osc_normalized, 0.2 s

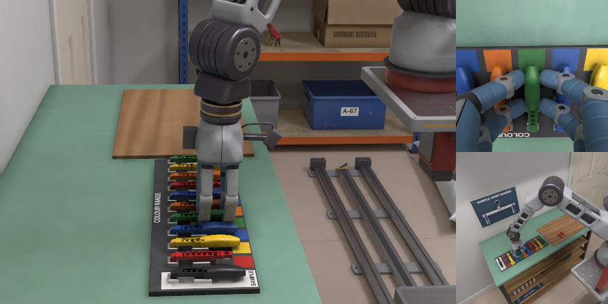R 730 396 29, 4 0 -100, -1 100 0, 14, tips 18 -14 147, 18 16 146, -18 15 146, -18 -15 146. Base. Camera 797 1325 511, -8 -92 -38, -100 8 2

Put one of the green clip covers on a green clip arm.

[0.000, 0.000, 0.000, 0.000, 0.000, 0.000, 0.81, 0.000, -0.025, 0.009, 0.000, 0.030, 0.011, 0.000, 0.029, 0.009, 0.000, -0.030, 0.009, 0.000, 0.000, 0.000]
